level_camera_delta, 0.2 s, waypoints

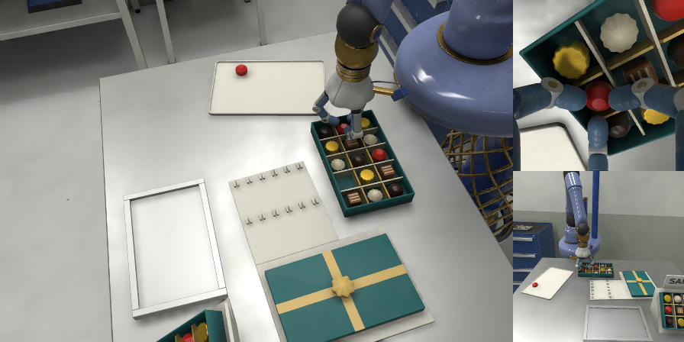R 139 732 624, 0 100 0, -73 0 -69, 22, tips 0 -20 132, 16 9 132, -16 9 132. Camera 1657, -5 82 58, 100 6 0

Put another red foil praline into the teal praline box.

R500501500499499500508t500496500i504503500m496503500
